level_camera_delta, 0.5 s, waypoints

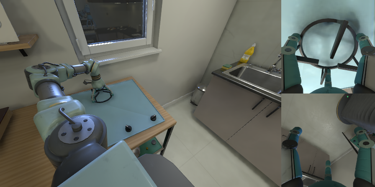R 453 255 -127, 0 100 0, -64 0 77, 142, tips 0 -82 147, 71 41 147, -71 41 147. L -305 528 607, -1 100 0, -53 0 85, 142, tips 0 84 145, 72 -42 145, -73 -42 145. Base. Head 50 40. Camera 558, 0 65 76, 100 0 0

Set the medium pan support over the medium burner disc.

R500500498500500500500i500500500 L537395434500460500495t500474506i465520507m536520507 B500500500
